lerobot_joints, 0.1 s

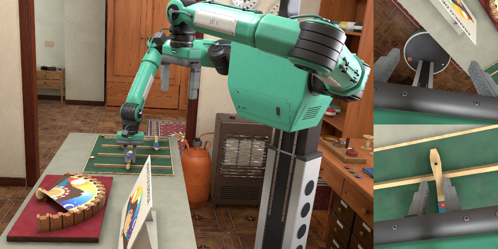R joints 45 92 -93 115 -112 47 -22, 300 -520 45, -1 1 -100, 80 -60 -1, 23. L joints 106 17 -86 99 107 -97 84, 498 -8 460, 0 0 -100, 0 -100 0, 110. Torso joints 751. Base. Camera 1213 806 672, -65 -70 -27, -74 66 7
{"right_j1.pos": 45.1, "right_j2.pos": 92.3, "right_j3.pos": -93.1, "right_j4.pos": 114.9, "right_j5.pos": -111.9, "right_j6.pos": 47.0, "right_j7.pos": -22.0, "right_grip.pos": 21, "left_j1.pos": 105.9, "left_j2.pos": 16.9, "left_j3.pos": -85.6, "left_j4.pos": 98.9, "left_j5.pos": 106.7, "left_j6.pos": -96.7, "left_j7.pos": 83.6, "left_grip.pos": 100, "t1.pos": 751.2, "forward.pos": 0.0, "left.pos": 0.0, "turn_left.pos": 0.0}

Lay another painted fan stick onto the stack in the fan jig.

{"right_j1.pos": 45.2, "right_j2.pos": 92.1, "right_j3.pos": -93.0, "right_j4.pos": 114.7, "right_j5.pos": -111.7, "right_j6.pos": 47.2, "right_j7.pos": -22.1, "right_grip.pos": 21, "left_j1.pos": 105.9, "left_j2.pos": 16.9, "left_j3.pos": -85.6, "left_j4.pos": 98.9, "left_j5.pos": 106.7, "left_j6.pos": -96.7, "left_j7.pos": 83.5, "left_grip.pos": 100, "t1.pos": 751.2, "forward.pos": 0.0, "left.pos": -0.1, "turn_left.pos": 0.0}
